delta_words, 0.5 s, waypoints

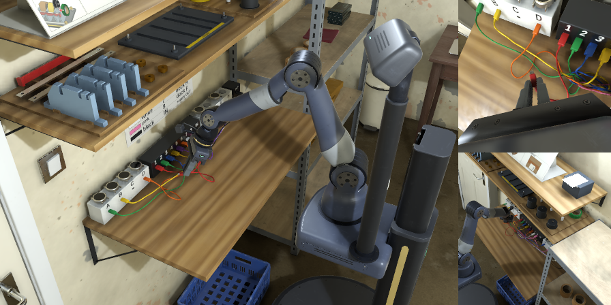R -160 1080 1328, -45 89 -10, -19 1 98, 12. Base. Camera 2085, -1 60 80, 100 1 0

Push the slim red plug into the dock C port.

R left 111 down 1 near 47 tipaway 1 cw 32 close 12 B500500500
